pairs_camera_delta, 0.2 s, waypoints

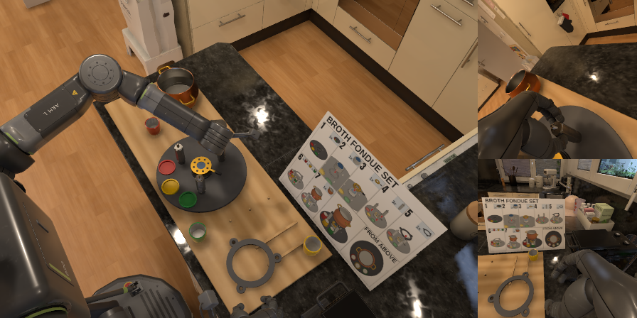R 30 310 805, -8 1 100, 99 -11 8, 35, tips 15 21 124, 24 71 125, 6 72 125, -10 40 66, -22 39 60. L -55 -41 1177, 0 52 85, 11 85 -52, 18, tips 15 -31 124, 23 -64 125, 6 -64 125, -10 -43 56, -22 -42 51. Base. Camera 1074, 0 -54 -84

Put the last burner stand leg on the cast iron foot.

R: position x=+0 y=-1 z=+0 grip=-1 thumb thumb_x=+0 thumb_y=+0 thumb_z=+0 middle middle_x=+0 middle_y=-1 middle_z=+0 ring ring_x=+0 ring_y=+0 ring_z=+0 little little_x=+0 little_y=+0 little_z=+0 | L: position x=+0 y=+1 z=+1 rotation rx=+0.0 ry=+9.0 rz=+13.3 grip=-14 thumb thumb_x=+0 thumb_y=-11 thumb_z=-3 index index_x=-1 index_y=+5 index_z=-2 middle middle_x=+0 middle_y=+6 middle_z=-2 ring ring_x=+0 ring_y=+0 ring_z=+0 little little_x=+0 little_y=+0 little_z=+0 | base forward=+0 left=+0 turn_left=+0.0
